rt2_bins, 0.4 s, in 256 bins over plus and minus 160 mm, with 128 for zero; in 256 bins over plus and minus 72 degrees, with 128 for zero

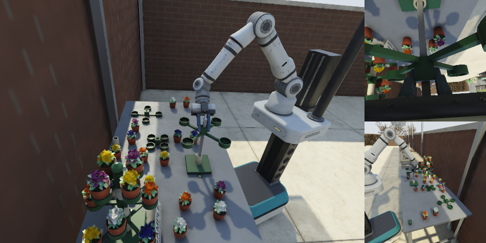R 621 54 991, 26 72 -64, -94 34 1, 32. Base. Camera 1049 650 1506, -38 -74 -55, -91 42 7

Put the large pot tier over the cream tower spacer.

0 127 128 75 128 128 128 255 128 128 128
